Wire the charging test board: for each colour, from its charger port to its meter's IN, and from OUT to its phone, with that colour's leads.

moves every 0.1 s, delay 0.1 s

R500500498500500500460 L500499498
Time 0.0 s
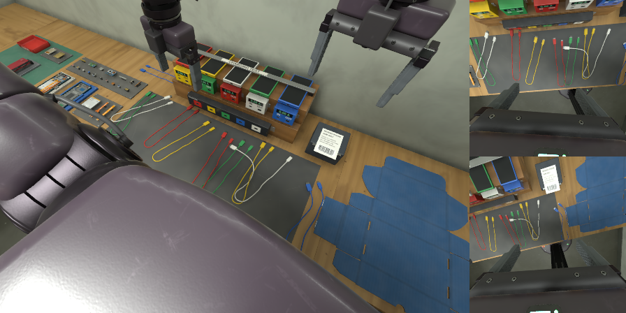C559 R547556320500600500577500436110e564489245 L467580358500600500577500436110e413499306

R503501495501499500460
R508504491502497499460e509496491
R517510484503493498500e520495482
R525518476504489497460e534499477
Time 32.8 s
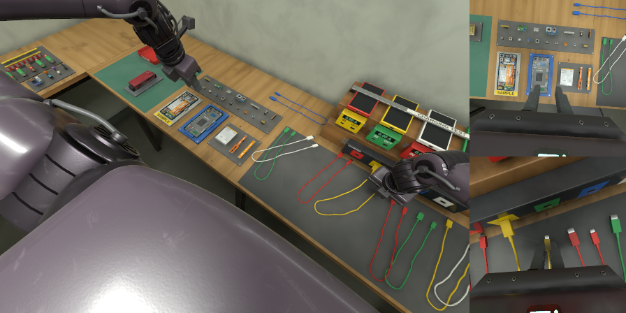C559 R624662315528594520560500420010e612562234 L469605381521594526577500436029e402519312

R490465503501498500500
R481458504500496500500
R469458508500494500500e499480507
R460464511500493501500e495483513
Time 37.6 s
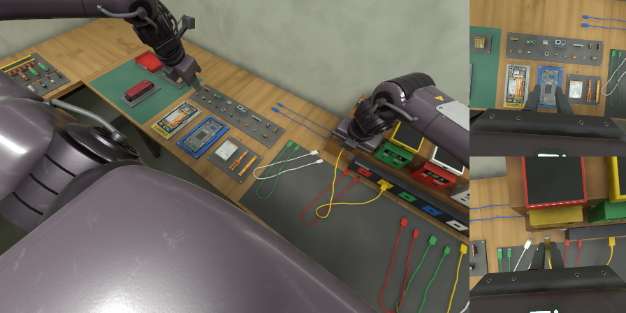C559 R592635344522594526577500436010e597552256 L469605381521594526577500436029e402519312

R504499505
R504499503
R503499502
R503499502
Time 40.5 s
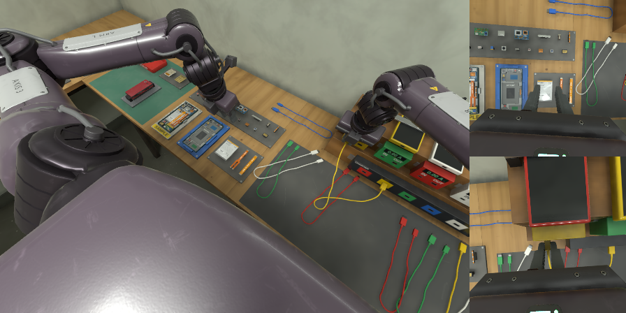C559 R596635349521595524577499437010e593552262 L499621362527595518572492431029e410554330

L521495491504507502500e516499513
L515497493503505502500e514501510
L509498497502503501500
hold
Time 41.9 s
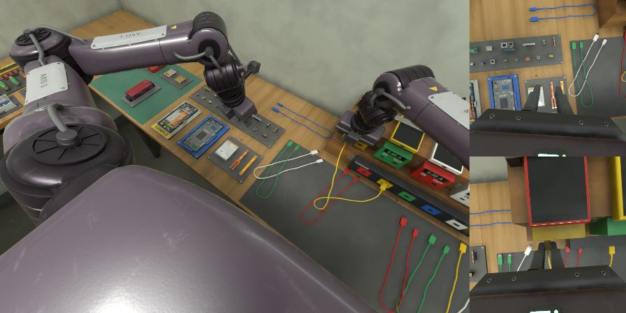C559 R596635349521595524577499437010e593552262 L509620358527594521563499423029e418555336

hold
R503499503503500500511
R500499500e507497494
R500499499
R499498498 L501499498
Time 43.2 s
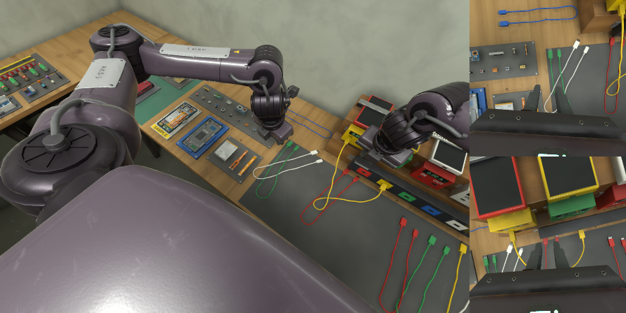C559 R604633328527593524565501424021e607549244 L537632347526594522563500423029e444558346

R505531490 L547520481e555513499
R502519495500501499500 L539516483
R500508498 L528511487
L517506491
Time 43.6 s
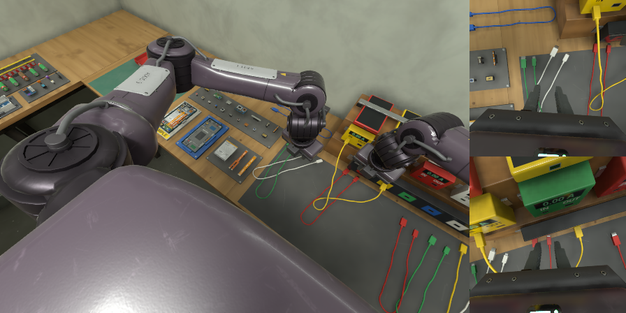C559 R606645325528593523562501421024e608555241 L556640339526594522563501423029e467564346

L507502496
hold
hold
hold
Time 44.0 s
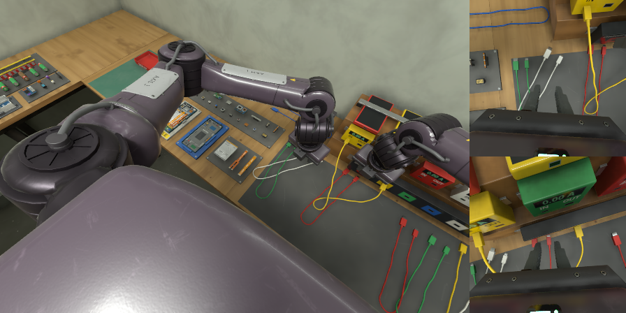C559 R607645325528593523562501421024e608556242 L560642338526594522563500423029e472565345

hold
hold
L499499499
R499499499 L498498499
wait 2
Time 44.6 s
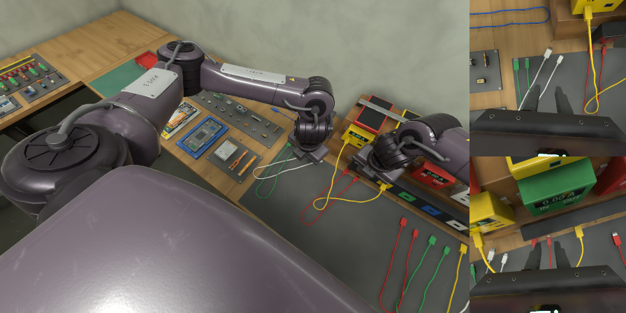C559 R606645325528593523562501421024e608556242 L559641338526594522563500423029e472565345

hold
R500507499
R500516498499500501500
R500523497
R500524498499499501500
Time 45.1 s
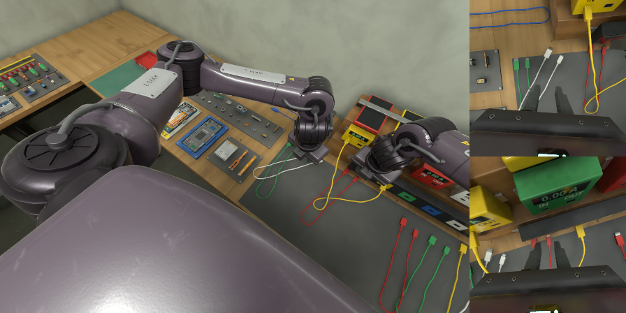C559 R607649325528593522562500421024e608558242 L559641338526594522563500423029e472565345

R499523498e494510506
R499519499e494508506
R499514499
R500509499
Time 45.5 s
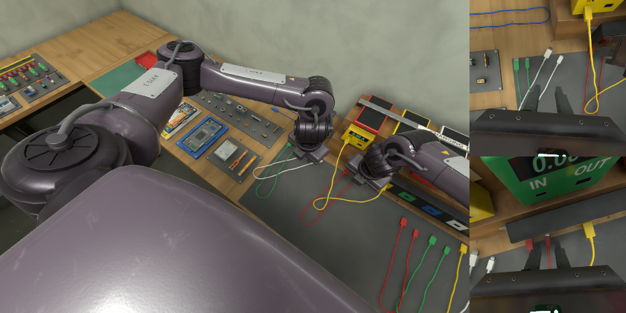C559 R606659324527594521563500422024e606562244 L559641338526594522563500423029e471565345

R503505501
R505502503
R504501503
R503501501500500500475 L500500499
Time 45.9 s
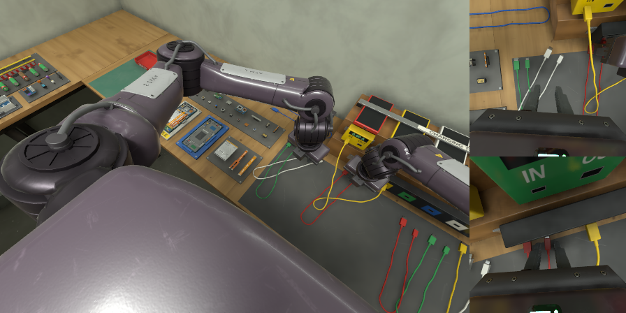C559 R608662325526594521563500422025e605564245 L559641338526594522563500423029e472565345

hold
R501501500
hold
hold
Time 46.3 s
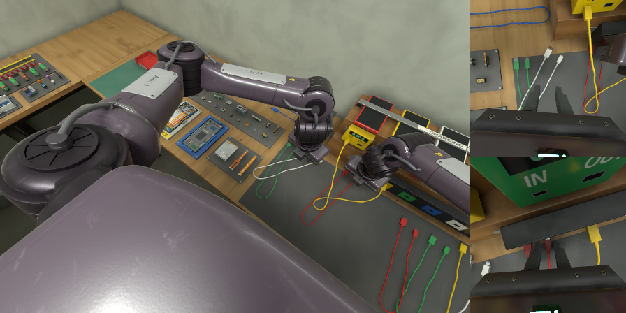C559 R608662326526594521563500422025e605564245 L560641338526594522563500423029e472565345

hold
hold
hold
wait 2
R494496494
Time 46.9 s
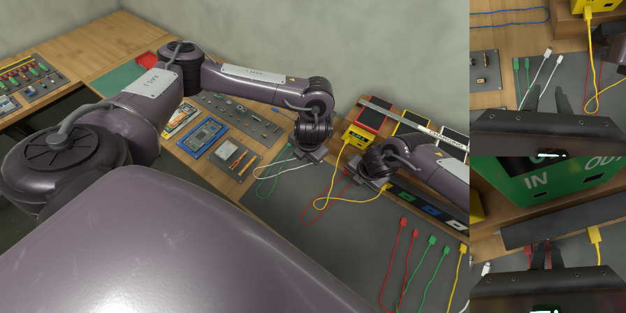C559 R608662326526594521563500422011e605564245 L559641338526594522563500423029e472565345

R488489488
R483474483500498500500
R481461479500496500500e513480486
R483453478500494500500e514473484
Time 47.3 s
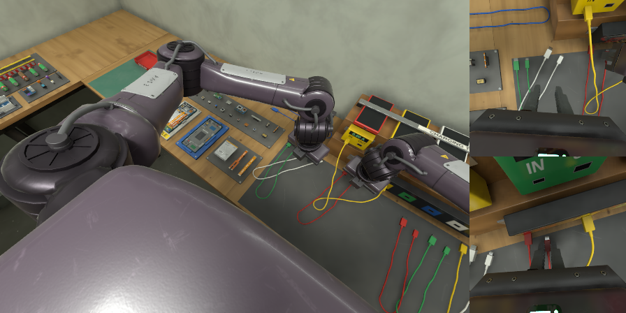C559 R603656321526594522564500423011e608561241 L559642337526594522563500423029e471565345

R486450479500491500500 L500498499
R490450479499488500500 L506494498
R494456477499485500500 L514487497
R500481473500483501500 L525476495500501500500e527483497
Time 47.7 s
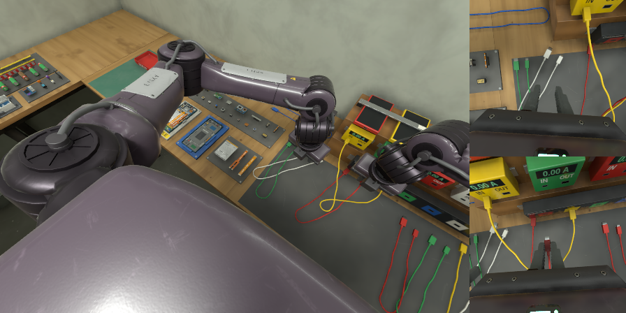C559 R598635312523594525573500432011e614550232 L560640337526594522563500423029e473565345

R504509471500482501500 L536467492e538466495
R507533474500488500500 L547467491500501500500e547465488
R508546480 L553476491500501500500e549478481
R507545485 L551501491
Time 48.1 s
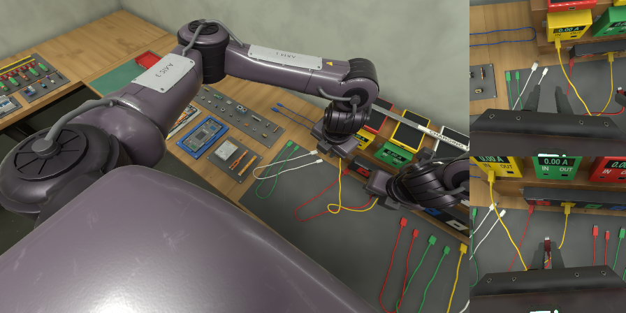C559 R599637302517594530587500450011e619550218 L576628335527594521562500422029e488553343

R505536489500500500500 L545524492
R502525492 L533538494
R501514495 L521538496
R499506498 L509530498
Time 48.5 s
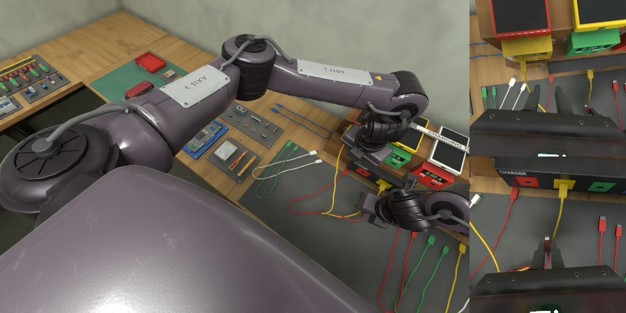C559 R601654296516594530587500451011e618558214 L595636332526594521562500422029e505557331

L502519499
L499510500
hold
hold
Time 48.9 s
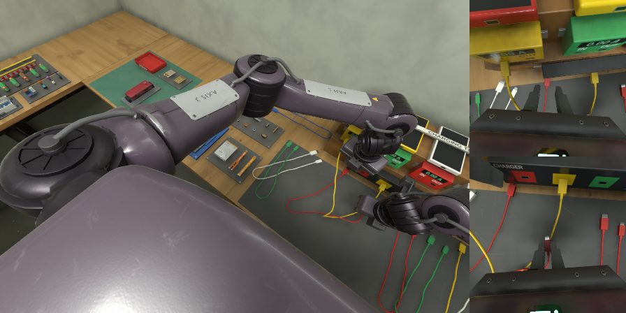C559 R601656296516594530587500451011e619559213 L599646331526594521562500422029e509562327

hold
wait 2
R498498500 L497499500
hold
R498499501
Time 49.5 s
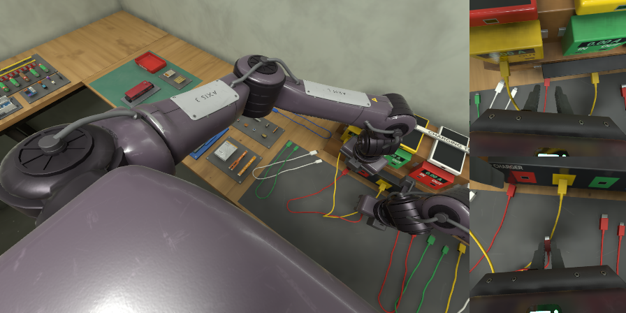C559 R601656296516594530587501451011e618559213 L599646331527594521562500422029e509562327

hold
hold
hold
L498507500
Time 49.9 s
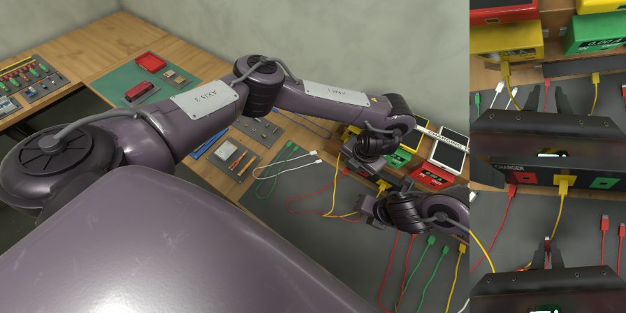C559 R601656296516594530587501451011e618559214 L598646331527594521562500422029e509562327

L498516500
L498522499
L498523499
L498523500
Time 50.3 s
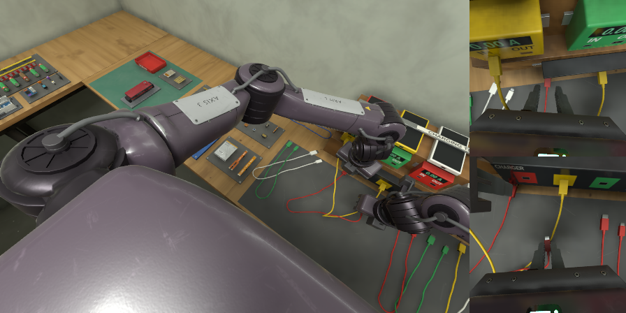C559 R601656296516594530587500451011e618559214 L598654331526594521562500422029e509565326

L498519500500499499500
L498513499
L499509501
L504505504
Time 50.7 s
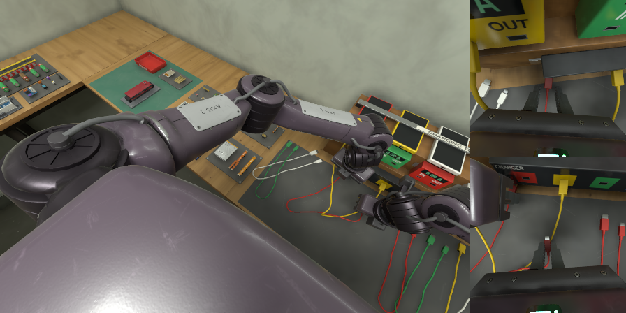C559 R601656296516594530587500451011e618559214 L598661331527594521563500422029e509570324

L508502508
L506501507500500500471
hold
hold
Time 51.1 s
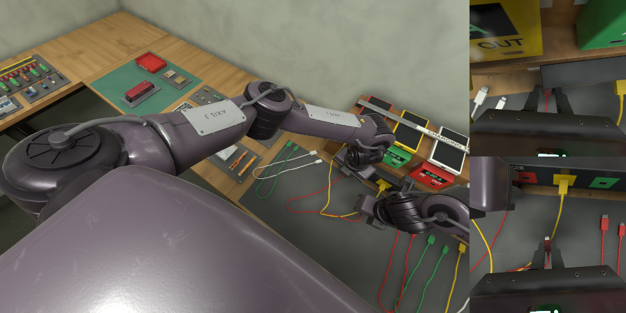C559 R601656297516594530587501451011e619559214 L601662334526594521563500422029e513570321

hold
hold
hold
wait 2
R500491499 L492496495
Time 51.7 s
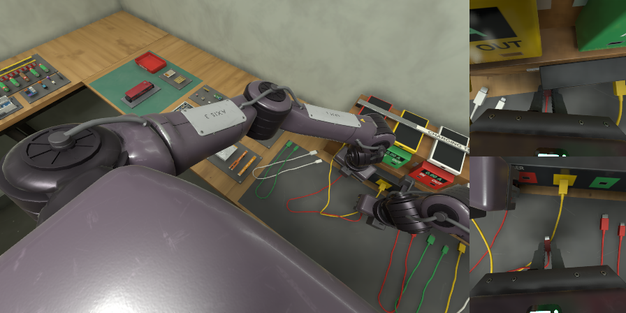C559 R601656297516594530587501451011e619559214 L601662334527594521563500422014e513570321

R502480498 L486488490
R505466496500501499500e503482494 L483473484501500499500
R509455493499502499500 L482460481501499498500e486483520
R514448490499502500500 L487450481502498498500e494477513
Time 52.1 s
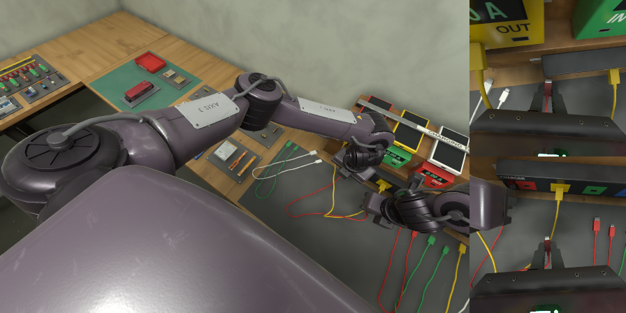C559 R602648295517594530587500450011e619555211 L597657329527594522563500422014e507568326

R518447488500503500500 L494445484502497498500
R525450486500504500500 L503444486502496498500
R530455483499504500500 L510445489503495497500
R537466479499505500500 L520450490505494495500
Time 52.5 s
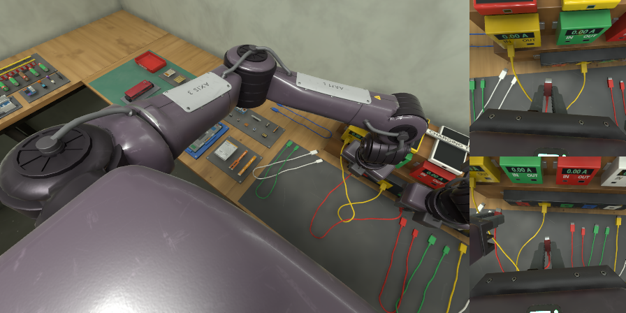C559 R611625291518594529585500447011e620545202 L595634323530592526566500425014e506558331

R542479477500506500500 L527459491507493494500
R540492478500506500500e497497478 L530474493507492494500
R533499481500505499500 L529487495506493494500
R522501487500504499500 L521494498505495495500
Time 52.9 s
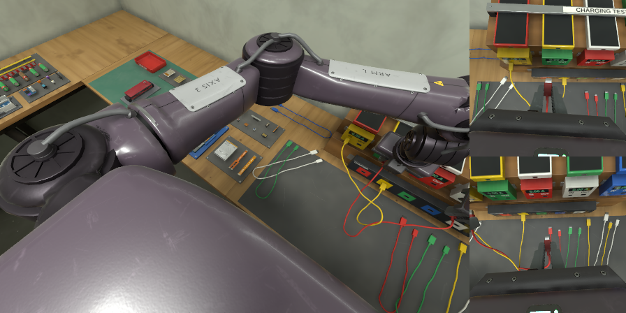C559 R628615281520594527580500440011e619542190 L606616319533587537573501432014e515550323

R511500493 L511496499503497496500
R503499497500501500500 L503497500
hold
R499499500
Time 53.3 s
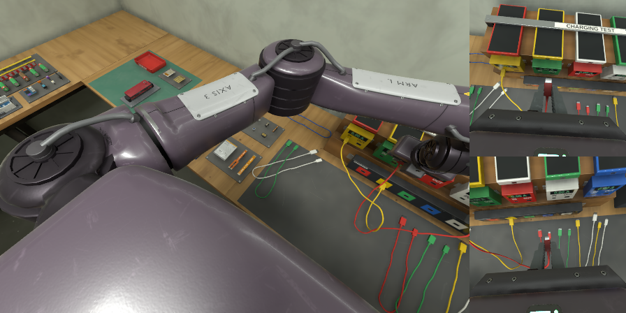C559 R635615277521594526578500437011e618543186 L612615318536583543577500436014e519550317

hold
hold
hold
B500497500
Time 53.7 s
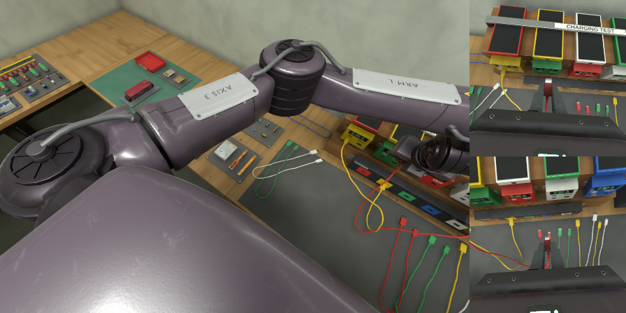C559 R636615277521594526577500437011e618543186 L612614318536583543577500436014e519550317

B500487500
L499500499501499500500 B500475501
B500470501
B500475500
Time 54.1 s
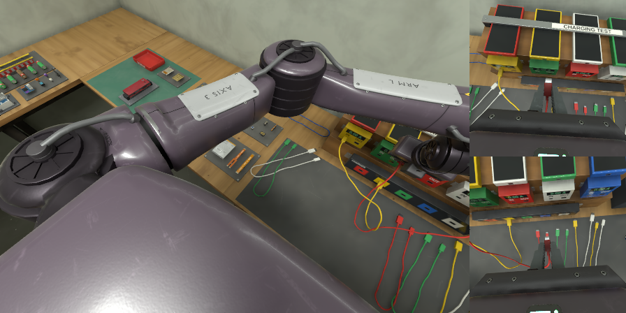C559 R636615277522594526577500437011e620543184 L613614318536583543577499436014e522549315

B500487499
R494497503
hold
hold
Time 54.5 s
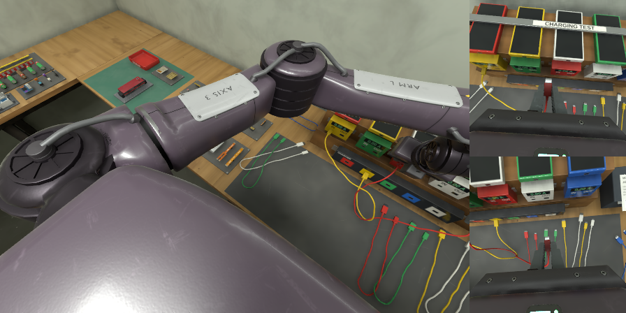C558 R634616278521594527577501437011e616543188 L611615319535583544577501437014e517550319

hold
L503500494
hold
hold
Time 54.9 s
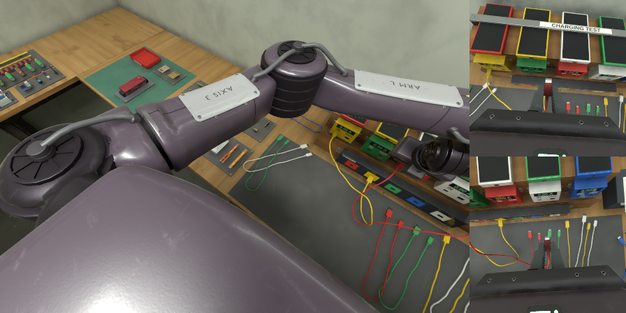C559 R636615277521594526577500437011e619543185 L613615318536583544577500436014e520550316

hold
hold
R498499500
hold
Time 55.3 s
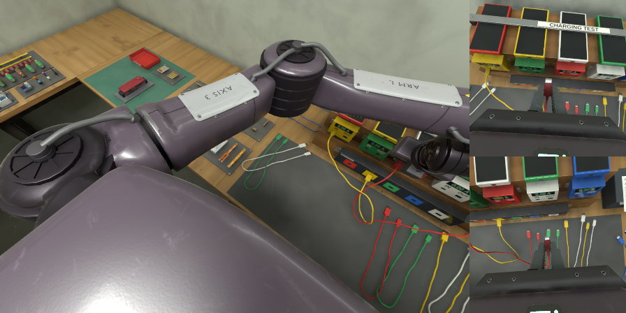C559 R635615277521594526577500437011e618543186 L612615318536583544577500437014e520550317

R498500499 L496500499
R493499504 L488503502
R486498510 L477511507498500500500
R477498518 L466523511495500503500
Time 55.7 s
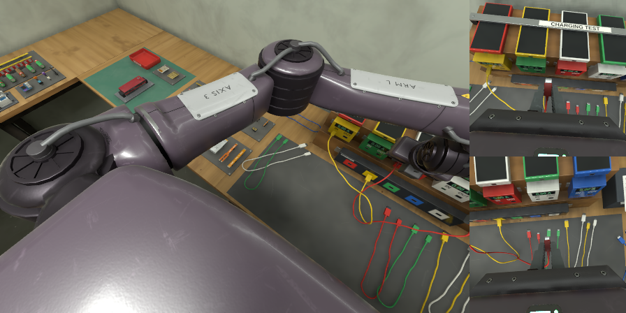C559 R634616278521594527577501437011e618543187 L610615319536582544577500437014e518550319

R472498522 L461535513493500506500
R474499521 L467548511490500508500
R479499517 L477554509489500509500e490523505
R486499510500501500500 L487552508492500507500e497520498
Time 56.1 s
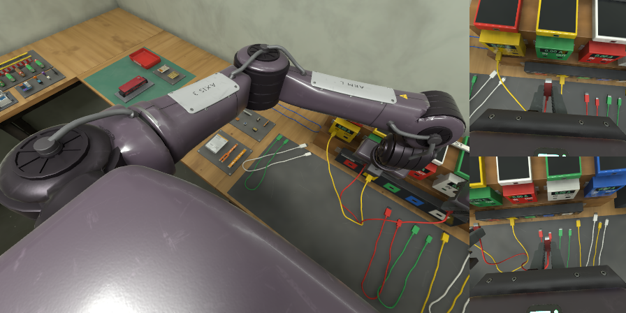C559 R625615286522594526577500437011e620542195 L597630323529589535577500437014e509558328

R491499505 L494544507495500504500e500518495
L498531505497500502500
L499518504
L499507502
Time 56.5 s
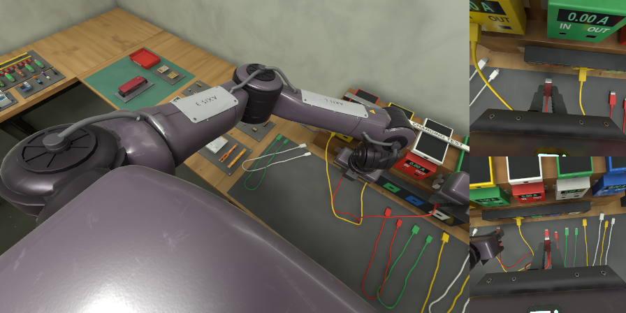C559 R621615289522594526577500436011e620541200 L593650327522594526577500437014e508566326

hold
hold
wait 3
R498499499 L499498499
hold
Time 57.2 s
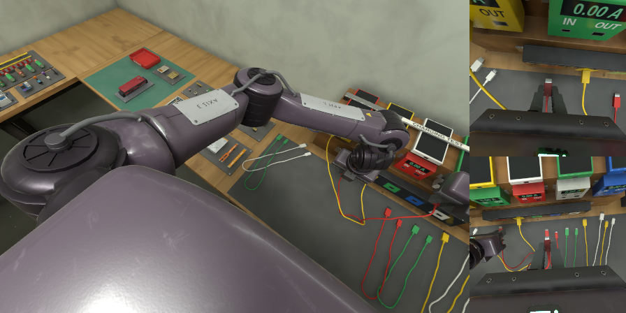C559 R621615290522594526577500436011e620541200 L594652328522594526577500437014e508567326

R499499499
hold
hold
L502500503
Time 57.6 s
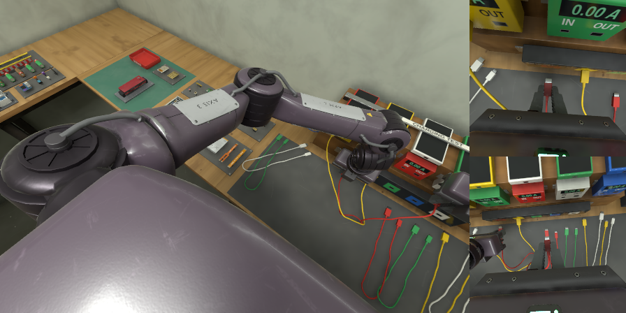C559 R621615289522594526577500436011e620542200 L594652327522594526577500437014e509567326

L505500505500501500500
L506500506
L505499507
L503499506
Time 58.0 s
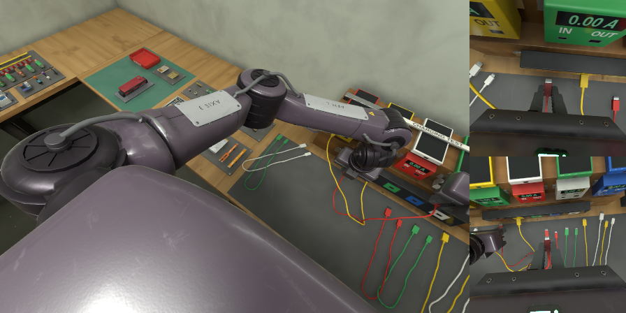C559 R621615289522594526577500436011e620542200 L596652329522594526577500436014e510567324

L502499504
L502499503
L502499504
L502499505
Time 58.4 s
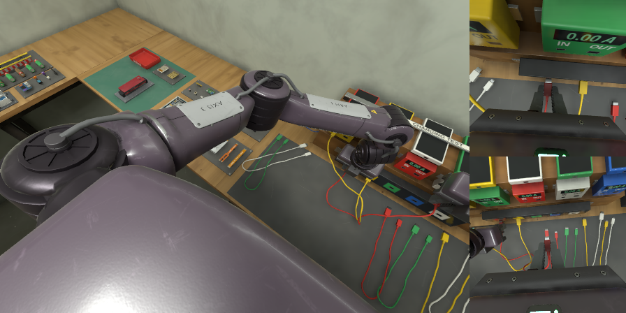C559 R621615289522594526577500436011e620542200 L598652332522594526577500436014e512566323

L503499506
L504499507
L506499509
L507499510
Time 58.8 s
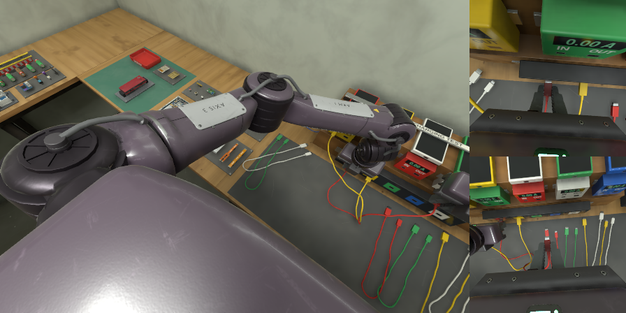C559 R621615290522594526577500436011e621542201 L599652333521594525577500436014e514566322

L507499511
hold
L506500509
hold
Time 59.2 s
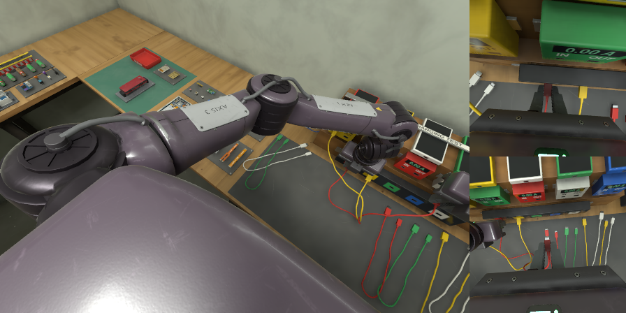C559 R622615290522594526577500436011e621542201 L600652334520595525576500436014e515566321

hold
L502500504501500498511
L499500500
hold
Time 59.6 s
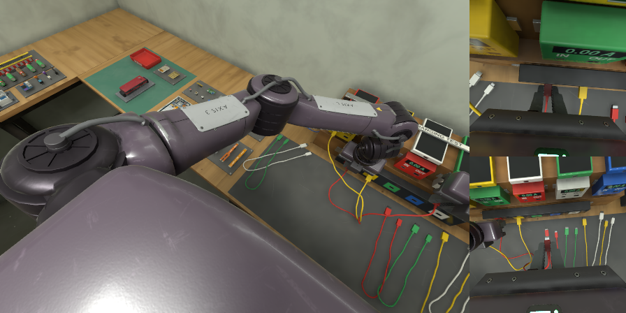C559 R622615290522594526577500436011e621542201 L600652334520595525577500436014e515566321

R498499500 L498498499501500498500
R497500504 L495490497
R497503512 L491479497
R498508524 L485466499e490483515
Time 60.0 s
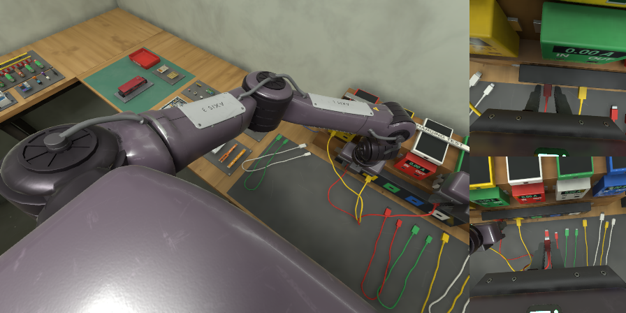C559 R621616290521594526577500436011e619542201 L599651333522594526577500436025e512566323

R499514535 L480455501
R501521542e494504544 L476449503
R503526542500499500500 L473448506500500500503e479467521
R504526533e492513535 L469448507e478452519
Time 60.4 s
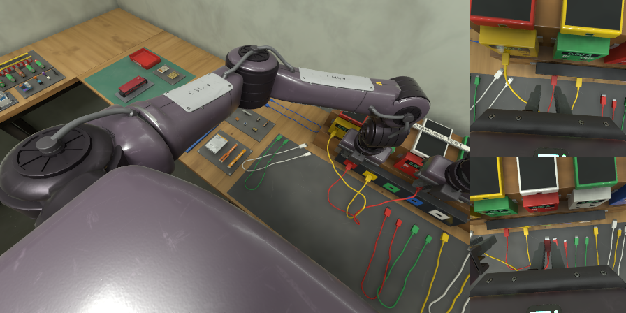C559 R622622304521594526577500436011e619543215 L592633333522594526577499436025e505558332

R504525522e493516525 L465449508e473445516
R504521511 L459455509e466446513
R504513506 L455460511e459449510
L450469514500501500500e453461509
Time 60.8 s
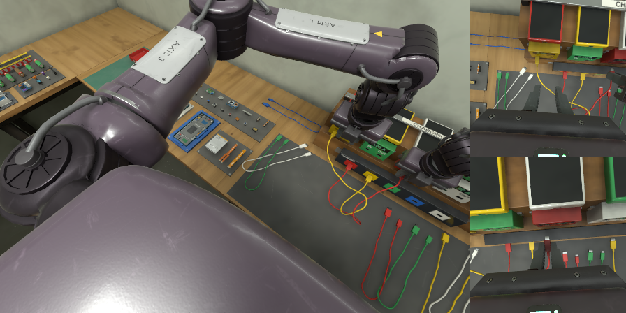C559 R624633315521594526577500437011e616548226 L577612337523594526577499436028e492536339

R499501500 L446478517e447473508
L443489519500501500500e444488508
L442499519500501500500
L444509518500502500500
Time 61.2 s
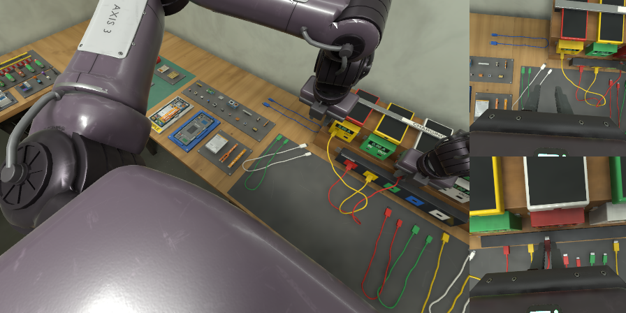C559 R625635316521594526577500437011e616549227 L555602344524593526576499435028e468523343

L446516518
L448521517501501500500
L450523516e450519493
L456521514e457516490
